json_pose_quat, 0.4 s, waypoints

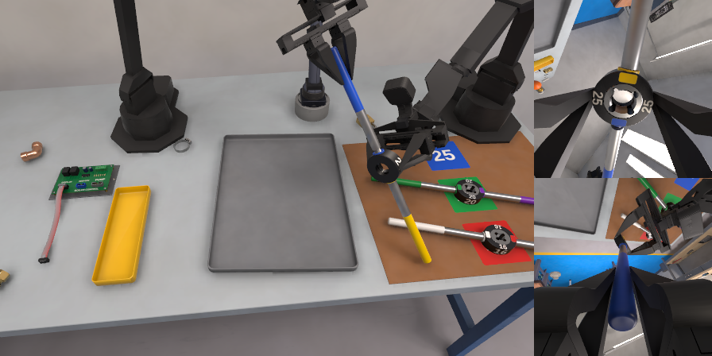R 330 -2 326, 47 45 -76, -44 86 24, 15. L 405 80 189, 78 -63 4, 51 67 54, 59. Camera 839 -132 647, -67 -1 -75, 2 100 -2
{"right": {"position": [0.330, -0.002, 0.326], "rotation": [0.295, -0.181, 0.919, 0.188], "gripper": 0.015}, "left": {"position": [0.405, 0.080, 0.189], "rotation": [0.721, 0.405, 0.561, -0.037], "gripper": 0.059}}

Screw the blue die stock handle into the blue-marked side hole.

{"right": {"position": [0.330, -0.004, 0.324], "rotation": [0.189, 0.226, 0.912, 0.287], "gripper": 0.006}, "left": {"position": [0.405, 0.080, 0.188], "rotation": [0.719, 0.405, 0.563, -0.039], "gripper": 0.049}}
